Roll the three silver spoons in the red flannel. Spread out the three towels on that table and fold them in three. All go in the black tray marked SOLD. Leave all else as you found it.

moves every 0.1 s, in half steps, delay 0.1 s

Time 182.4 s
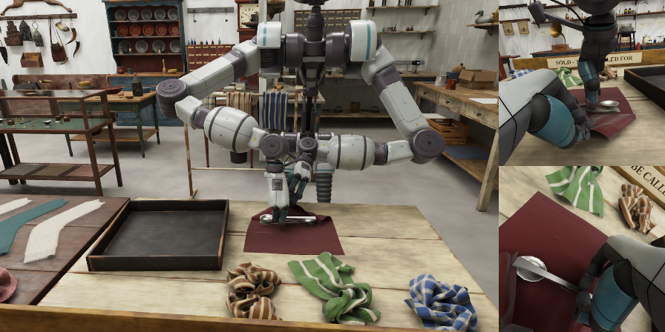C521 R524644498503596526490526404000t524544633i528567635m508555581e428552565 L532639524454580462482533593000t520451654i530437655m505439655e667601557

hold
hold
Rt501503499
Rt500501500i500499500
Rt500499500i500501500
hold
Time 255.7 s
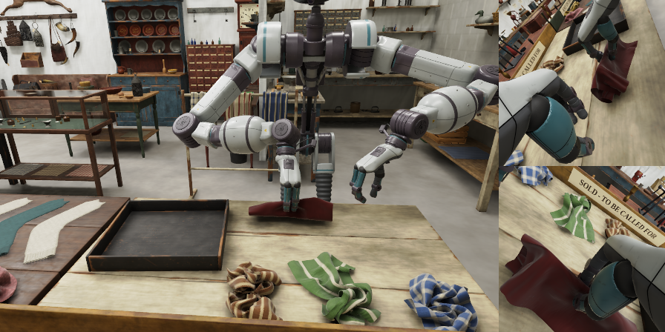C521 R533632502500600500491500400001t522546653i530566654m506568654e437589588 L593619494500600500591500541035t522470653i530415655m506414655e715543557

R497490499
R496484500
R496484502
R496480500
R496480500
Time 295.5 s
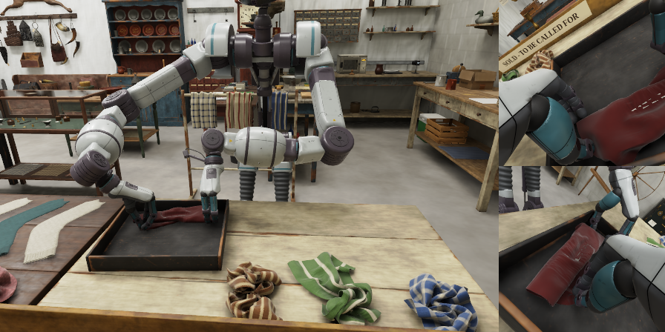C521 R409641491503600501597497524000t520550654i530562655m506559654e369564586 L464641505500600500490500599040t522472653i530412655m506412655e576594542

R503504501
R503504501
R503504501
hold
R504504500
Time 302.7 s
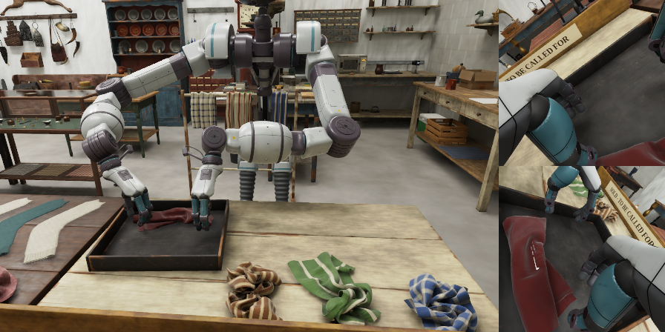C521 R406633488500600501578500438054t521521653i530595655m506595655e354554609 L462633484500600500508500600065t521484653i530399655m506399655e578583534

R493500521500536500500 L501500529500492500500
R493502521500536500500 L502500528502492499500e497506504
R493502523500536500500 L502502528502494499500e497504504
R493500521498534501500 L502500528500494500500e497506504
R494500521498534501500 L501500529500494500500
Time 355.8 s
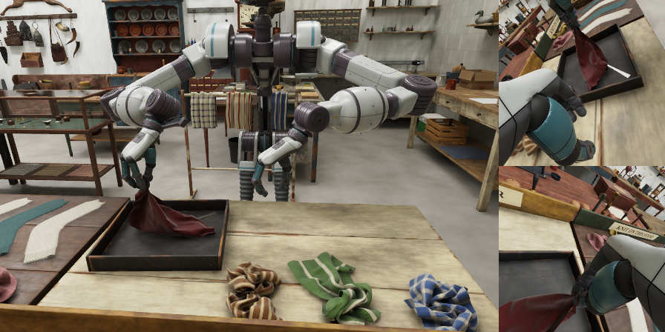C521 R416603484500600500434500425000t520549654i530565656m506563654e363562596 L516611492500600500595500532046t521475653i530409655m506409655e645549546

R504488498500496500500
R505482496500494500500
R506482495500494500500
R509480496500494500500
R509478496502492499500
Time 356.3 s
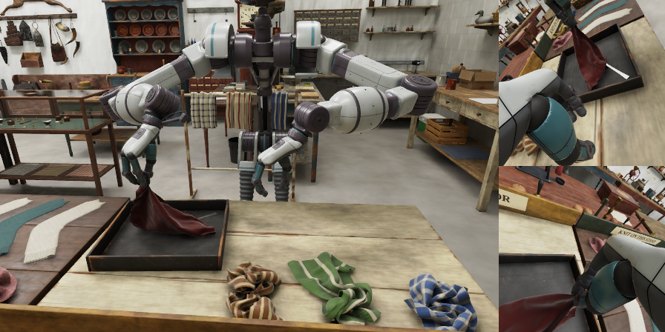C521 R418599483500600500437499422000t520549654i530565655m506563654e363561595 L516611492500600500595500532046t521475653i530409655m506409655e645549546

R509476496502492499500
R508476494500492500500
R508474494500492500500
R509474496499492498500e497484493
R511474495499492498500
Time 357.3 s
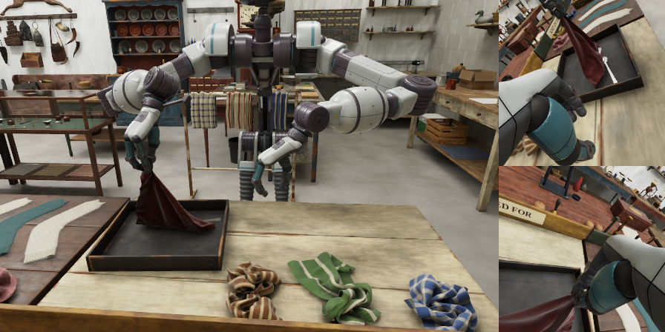C521 R422586481500600500450500413000t520549654i530565655m506563654e363556591 L516611492500600500595500532046t521475653i530409655m506409655e645549546

R507482497500492500500
R507484497500494500500
R505484497500496500500
R505486497500496500500
hold
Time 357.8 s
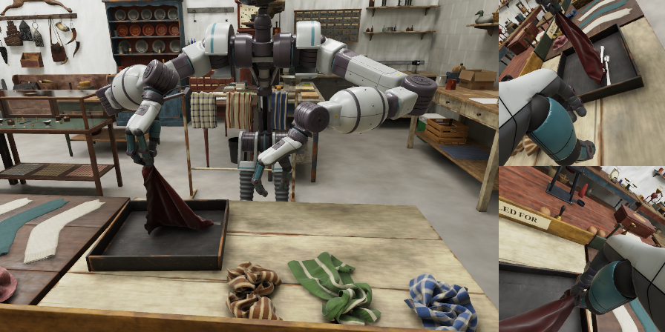C521 R424581480500600500455500411000t520549654i530565655m506563654e363555589 L516611492500600500595500532046t521475653i530409655m506409655e645549546

hold
hold
hold
hold
hold
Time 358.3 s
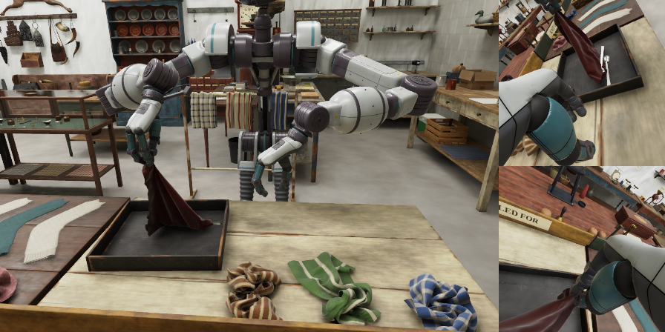C521 R425580480500600500456500410000t520549654i530565655m506563654e363554589 L516611492500600500595500532046t521475653i530409655m506409655e645549546

hold
hold
hold
hold
hold
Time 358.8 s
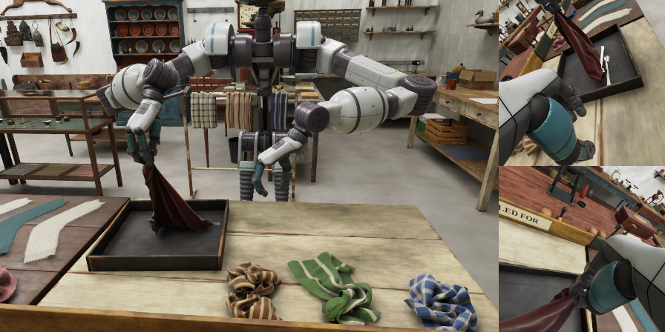C521 R425580480500600500456500410000t520549654i530565655m506563654e363554589 L516611492500600500595500532046t521475653i530409655m506409655e645549546

hold
hold
hold
hold
hold
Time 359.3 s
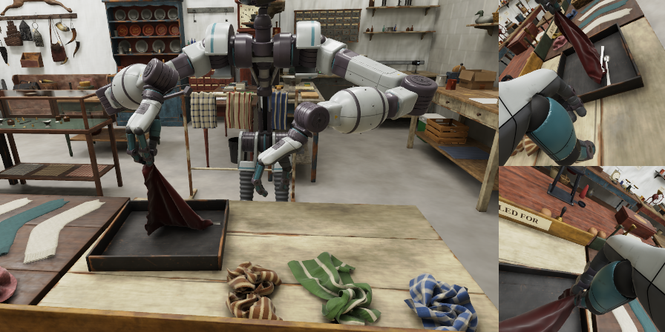C521 R425580480500600500456500410000t520549654i530565655m506563654e363554589 L516611492500600500595500532046t521475653i530409655m506409655e645549546

hold
hold
hold
hold
hold
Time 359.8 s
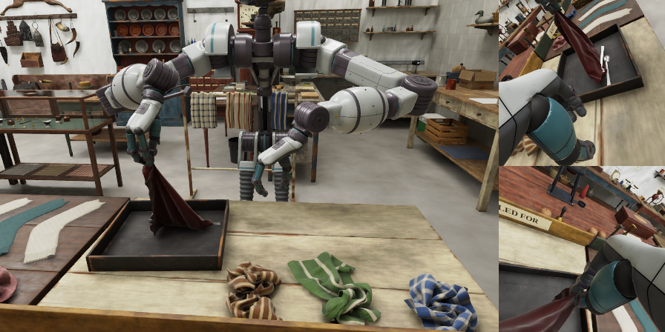C521 R425580480500600500456500410000t520549654i530565655m506563654e363554589 L516611492500600500595500532046t521475653i530409655m506409655e645549546

hold
hold
hold
hold
hold
hold
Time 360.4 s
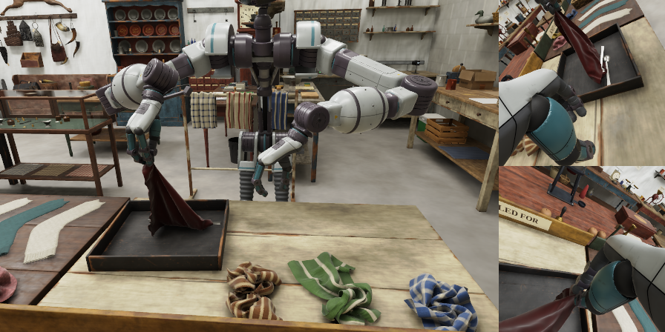C521 R425580480500600500456500410000t520549654i530565655m506563654e363554589 L516611492500600500595500532046t521475653i530409655m506409655e645549546

hold
R506496499500498500500 L504500500500502500500
R515492499 L512498501
R521488498500496500500 L518498500500504500500
R525486497500496500500 L518498500
R527486496500496500500 L520498499500504500500
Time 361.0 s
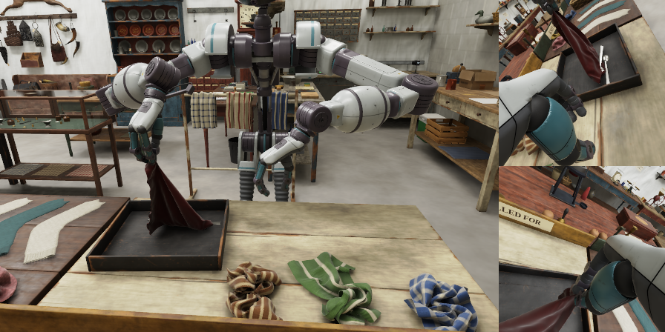C521 R427579479500600500457500410000t520549654i530565655m506563654e364555587 L518611492500600500595500531046t521475653i530409655m506409655e646548547

R530486497500494500500 L522498500500506500500
R532484498500494500500 L525498501500506500500
R532482498500496500500e512494479 L525496501500506500500
R532482498500494500500e512492479 L525496501500506500500
R534484497500494500500e514496478 L527498500502506499500
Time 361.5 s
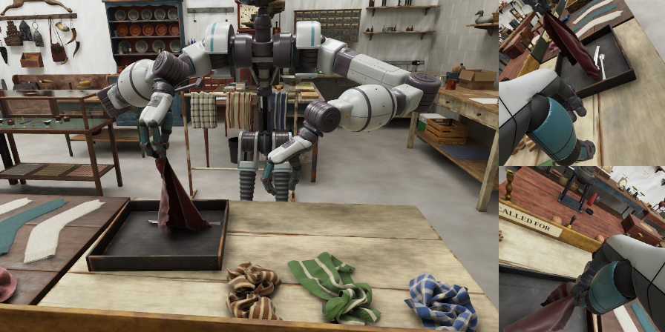C521 R435575478500600500462500408000t520549654i530565655m506563654e367554582 L524610492500600499597500526046t521475653i530409655m506409655e650547550

R536484496502494499500 L525500501502506499500
R533482495502494499500 L524496499500504500500
R533482495500494500500 L525496501500504500500
R532484498500494500500 L525498501500506500500
R532484498 L523498502500506500500
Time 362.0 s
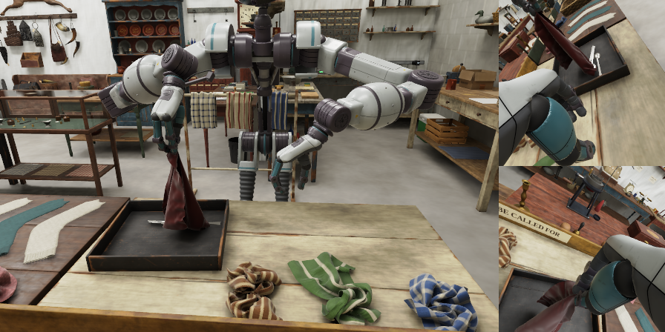C521 R444571477500600500466500406000t520549654i530565655m506563654e372554575 L531609492500600500598500522046t521475653i530409655m506409655e654545554

R530486497499496498500 L522498500502504499500
R525488497500496500500 L520498499502504499500
R521488498500496500500 L517498498500504500500
R519488498500496500500 L515498499500504500500
R515490499 L513500500e506490504
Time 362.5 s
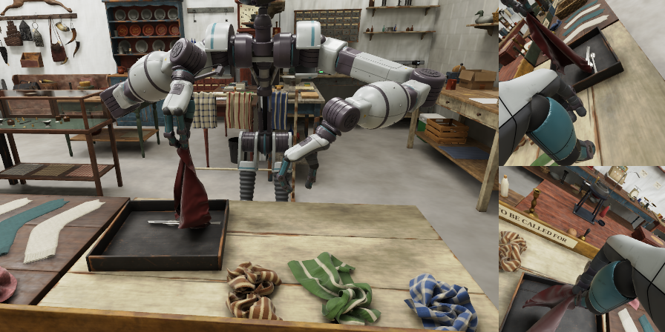C521 R452567477500600500470500404000t520549654i530565655m506563654e376554570 L537609493500600500599500517046t521475653i530409655m506409655e656544557

R509494500
hold
hold
hold
L500498500
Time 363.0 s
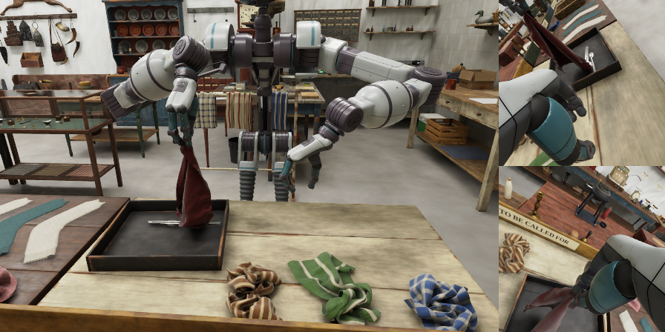C521 R454565476500600500472500404000t520549654i530565655m506563654e377553568 L539609493500600500599500516046t521475653i530409655m506409655e657543557

hold
hold
R502500499500498500500
R506494499500496500500 L504500500500502500500
R513486500500494500500 L509500500
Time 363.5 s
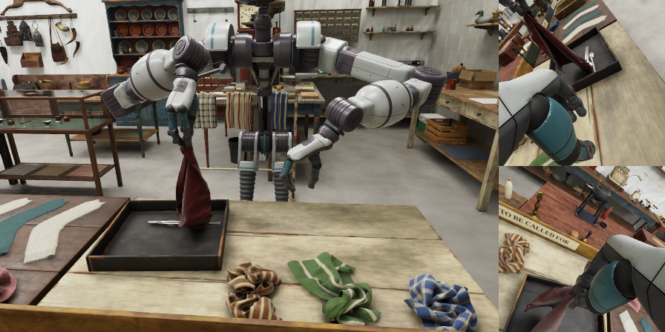C521 R454565476500600500472500404000t520549654i530565655m506563654e377553568 L539609493500600500599500516046t521475653i530409655m506409655e657543557

R519480502500492500500 L513500500500502500500
R521476503500490500500 L515498499500502500500
R523474502500488500500 L518498500500502500500
R524472499500488500500e506484486 L518498500500504500500
R525472501500488500500e506484486 L518500500500504500500
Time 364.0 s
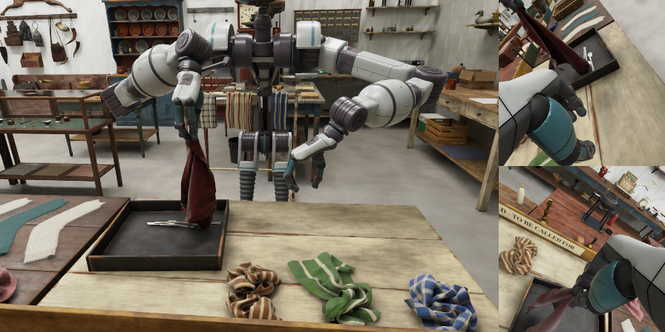C521 R459560477500600500480500402000t520549654i530565655m506563654e379552565 L542608492500600500599500514046t521475653i530409655m506409655e659542559

R528470502499486498500e508486485 L518498500500504500500
R530472501499484498500 L521498501500504500500
R530472503502484499500 L522498500500504500500
R530472503502486499500 L522498500500504500500
R532472502500484500500 L522498500500504500500
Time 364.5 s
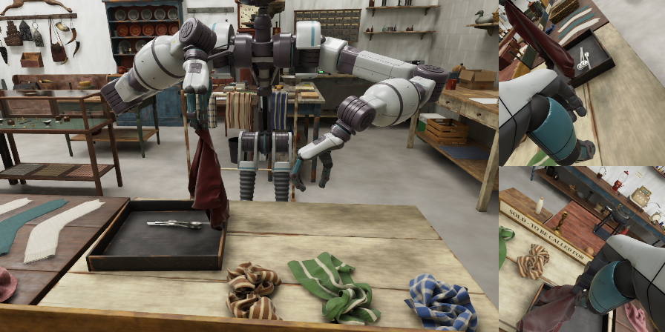C521 R467552477500600500494500400000t520549654i530565655m506563654e381548561 L548608492500600500600500510046t521475653i530409655m506409655e661541562

R533476504500484500500 L522498500502504499500
R533478504500484500500 L522498500502504499500
R534482506500482500500 L523498498500504500500
R539482508499480498500 L521498498500504500500
R543484510499478498500 L522498500500504500500
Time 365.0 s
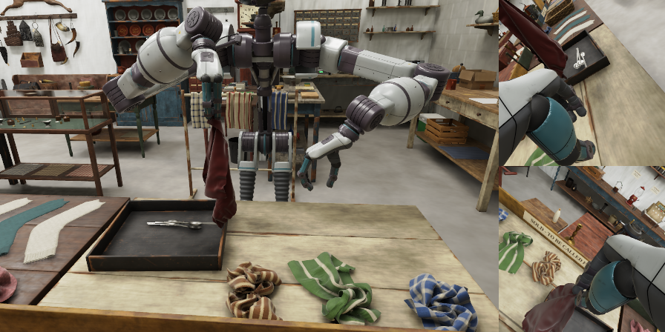C521 R476546478500600500509500400000t519549654i530565655m506563654e386545556 L554607492500600500600500506046t521475653i530409655m506409655e664540564

R546484513500476500500 L522498500500504500500
R550484516502474499500 L522498500500504500500
R553484517502472499500 L521498501500504500500
R553484517500472500500 L520498499
R553484517499472498500e522490481 L519498498500502500500
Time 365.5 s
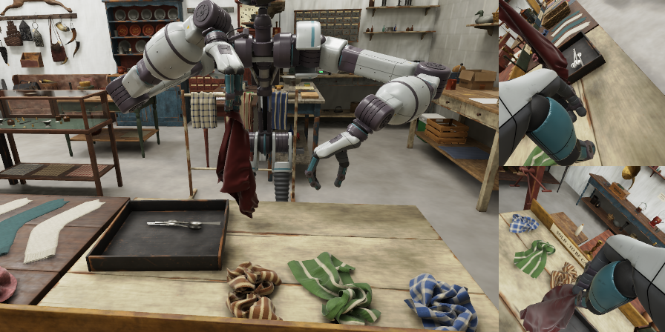C521 R489541482500600500532500405000t519549654i530564655m506564654e391545551 L560607492500600500600500502046t521475653i530409655m506409655e666539567

R551488518499474498500 L518500500500504500500
R548490517502474499500 L516500501
R545488516502476499500 L515498499502502499500e504490503
R540488514499480498500 L515498499502502499500
R534492510499482498500 L511498499500502500500
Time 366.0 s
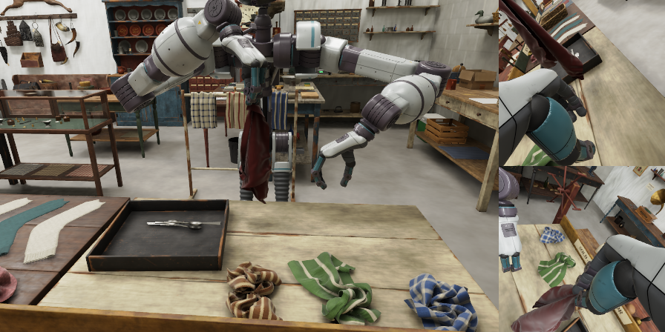C521 R503538486500600500554500416000t519550654i530564655m506564654e398543546 L564606492500600500600500500046t521475653i530409655m506409655e667538569

R527494509502486499500 L507500501500502500500
R514494506500492500500 L504498500
hold
hold
hold
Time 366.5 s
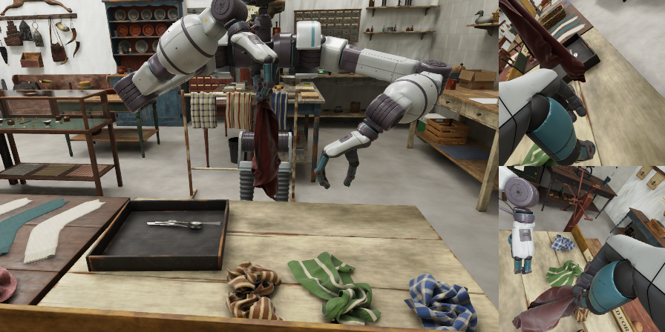C521 R509536488500600500563500422000t519550654i530564655m506564654e401542544 L567606492500600500600500498046t521475653i530409655m506409655e668537569

hold
hold
hold
hold
hold
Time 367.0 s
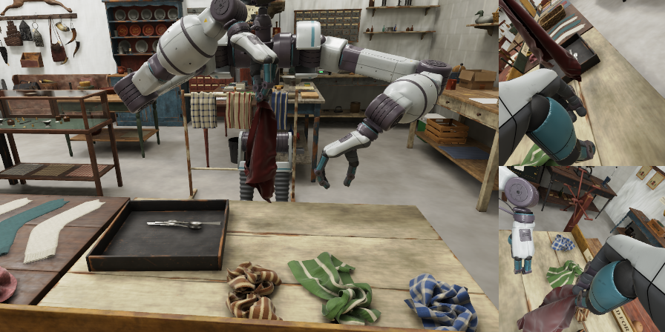C521 R508536488500600500563500422000t519550654i530564655m506564654e401543544 L566606492500600500600500498046t521475653i530409655m506409655e668537569

hold
hold
hold
hold
hold
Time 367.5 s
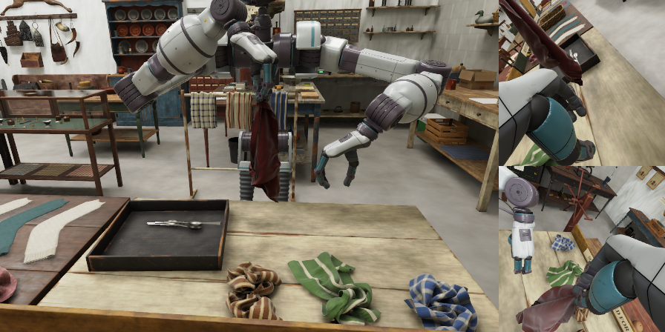C521 R508536488500600500563500422000t519550654i530564655m506564654e401543544 L566606492500600500600500498046t521475653i530409655m506409655e668537569

hold
hold
hold
hold
hold
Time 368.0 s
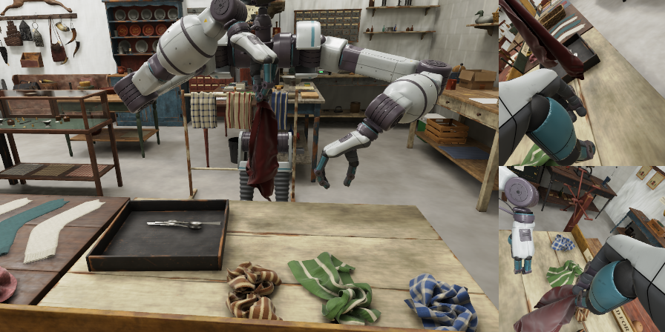C521 R508536488500600500563500422000t519550654i530564655m506564654e401543544 L566606492500600500600500498046t521475653i530409655m506409655e668537569

hold
hold
hold
hold
hold
